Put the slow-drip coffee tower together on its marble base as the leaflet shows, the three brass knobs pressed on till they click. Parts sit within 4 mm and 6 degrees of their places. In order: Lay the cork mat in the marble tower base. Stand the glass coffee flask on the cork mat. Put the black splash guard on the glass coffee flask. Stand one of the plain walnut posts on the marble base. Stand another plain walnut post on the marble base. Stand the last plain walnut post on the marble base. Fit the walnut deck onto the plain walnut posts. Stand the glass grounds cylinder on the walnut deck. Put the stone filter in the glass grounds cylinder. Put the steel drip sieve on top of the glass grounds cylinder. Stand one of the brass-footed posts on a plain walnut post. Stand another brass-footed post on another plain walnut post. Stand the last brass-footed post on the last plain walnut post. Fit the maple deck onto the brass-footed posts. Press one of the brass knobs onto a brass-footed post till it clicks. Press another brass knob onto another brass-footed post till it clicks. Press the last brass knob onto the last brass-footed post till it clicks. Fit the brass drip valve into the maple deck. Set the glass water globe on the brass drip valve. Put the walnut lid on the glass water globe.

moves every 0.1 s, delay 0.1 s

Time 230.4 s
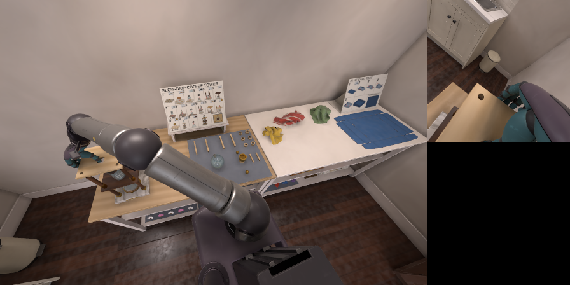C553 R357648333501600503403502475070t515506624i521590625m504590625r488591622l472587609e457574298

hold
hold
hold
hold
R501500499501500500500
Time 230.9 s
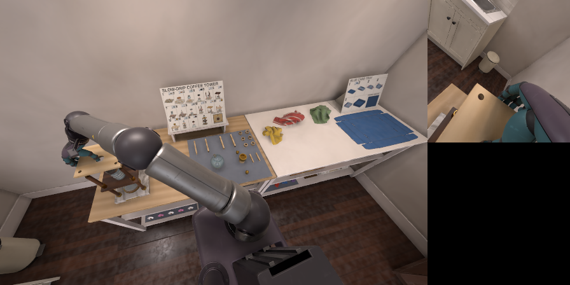C553 R357647333501600503403501475070t515506624i521590625m504590625r488591622l472587609e457573298

R501503499501500501500e500501502
R501506499e500502503
R502507499
R502508499
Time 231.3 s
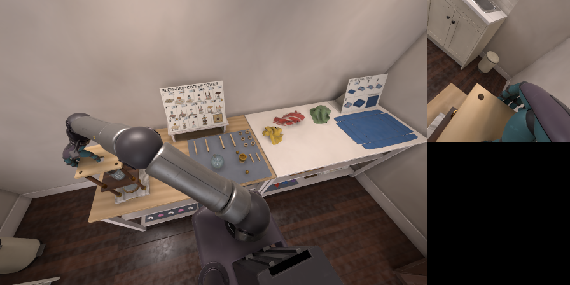C553 R357649333500600504403501475070t515506624i521590625m504590625r488591622l472587609e457574298

R502509499
R502507499
hold
hold
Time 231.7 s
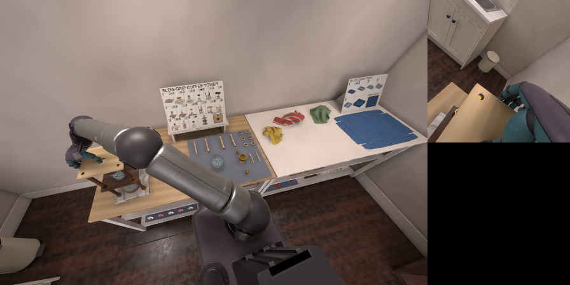C553 R357652333500600504403500475070t515506624i521590625m504590625r488591622l472587609e457574299

hold
R501503499t500523498
R501507499
R501510499
R502509499t500517499i500491500m500495500r500497500
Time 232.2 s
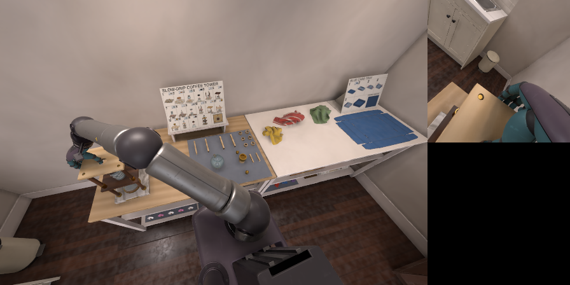C553 R357654333500600504403500475070t515506624i521590625m504590625r488591622l472587609e456575299

R502506499t500506500i500497500m500498500r500499500
Rt500499500i500501500m500501500r500501500l500501500
Rt500497500i500503500m500503500r500503500l500503500
Rt500496500i500505500m500505500r500505500l501502500
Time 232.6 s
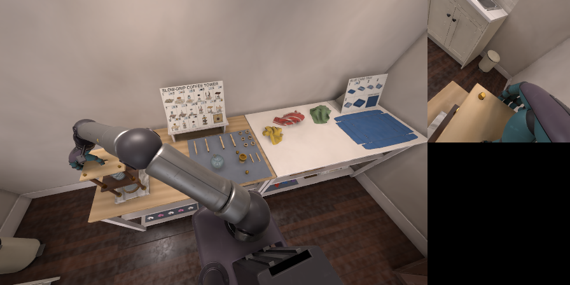C553 R357656333500600504403500475073t515503624i521591625m504591625r488591622l472588609e456576299

Rt500493500i500507500m500507500r500506500l501507497
Ri500504500m500503500r500504500l500508497
Rt500497500i500501500
Rl500502499
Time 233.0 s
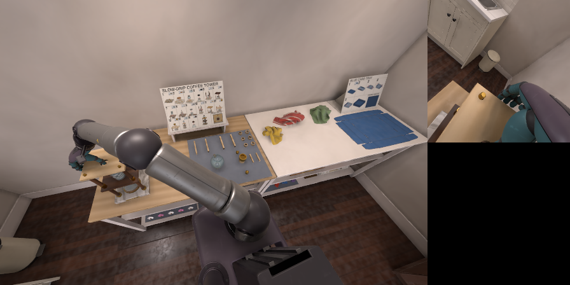C553 R357656333500600504403501475086t515496624i521598625m504597625r488597622l472597606e456576299

hold
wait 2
R502498499l500501500
R502495499
R502491499
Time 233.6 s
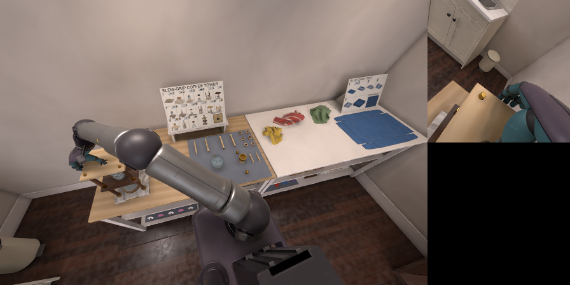C553 R357656333500600504403501475086t515496624i521597625m504597625r488598622l472598606e456576299

R502486499
R502482499
R501482499
R501485500
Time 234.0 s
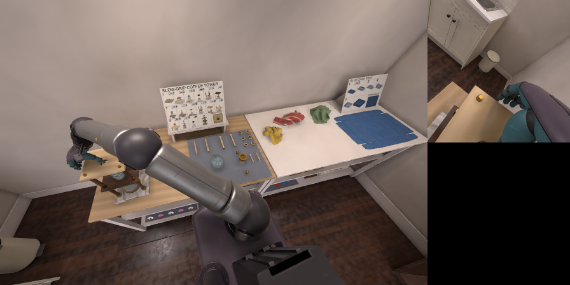C553 R357651333500600504403501475086t515496624i521597625m504597625r488598622l472598606e457574298

hold
R502495499
hold
R502498499
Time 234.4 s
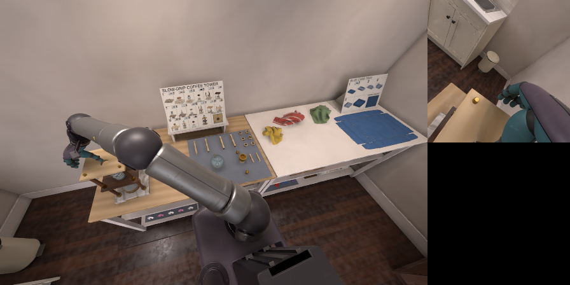C553 R357649333500600504403501475086t515496624i521597625m504597625r488598622l472598606e457573298

hold
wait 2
Rt500498500i501502500m500502500r500492500l500498501
Rt500495500i502506500m501505500r500466492l502480505
Rt500493499i502505500m502507500r502447469l506452494
